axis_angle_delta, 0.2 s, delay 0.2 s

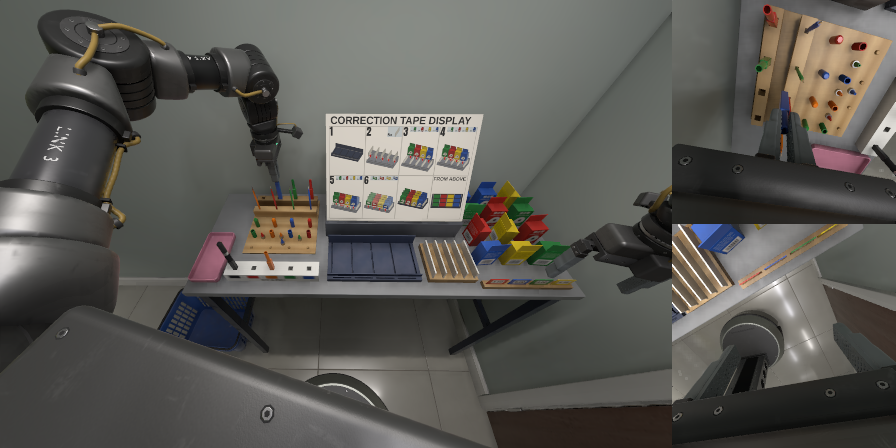R 445 -386 210, 0 0 -100, 0 -100 0, 110. L 619 356 168, 0 1 -100, -96 -26 -1, 9. Camera 125 20 597, 63 18 -76, 27 -96 0

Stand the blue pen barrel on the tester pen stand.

right position: 0.0 0.1 0.0; rotation: -0.73 -0.40 -0.55 0.1
left position: -8.5 -7.1 -0.5; rotation: -0.93 0.37 0.01 0.7; gripper: 0.0
